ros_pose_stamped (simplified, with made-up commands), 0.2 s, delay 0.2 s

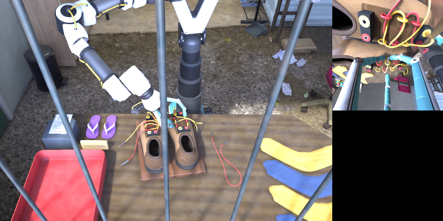R 489 -182 907, 0 46 -89, -96 26 14, 45, tips 0 -14 201, 12 7 199, -52 30 200. Base. Camera 1298 -304 1835, -69 8 -72, 14 99 -2
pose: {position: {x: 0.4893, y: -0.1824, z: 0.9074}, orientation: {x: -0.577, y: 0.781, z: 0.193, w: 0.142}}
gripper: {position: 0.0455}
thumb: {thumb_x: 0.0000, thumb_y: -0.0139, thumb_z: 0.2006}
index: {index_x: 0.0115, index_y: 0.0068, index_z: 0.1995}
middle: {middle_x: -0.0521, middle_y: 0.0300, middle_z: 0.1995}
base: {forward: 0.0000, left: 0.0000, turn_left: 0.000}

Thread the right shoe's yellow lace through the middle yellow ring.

pose: {position: {x: 0.4891, y: -0.1811, z: 0.9056}, orientation: {x: -0.577, y: 0.781, z: 0.193, w: 0.141}}
gripper: {position: 0.0223}
thumb: {thumb_x: 0.0000, thumb_y: 0.0005, thumb_z: 0.1975}
index: {index_x: 0.0027, index_y: 0.0015, index_z: 0.1990}
middle: {middle_x: -0.0526, middle_y: 0.0303, middle_z: 0.1994}
base: {forward: -0.0001, left: 0.0001, turn_left: 0.000}
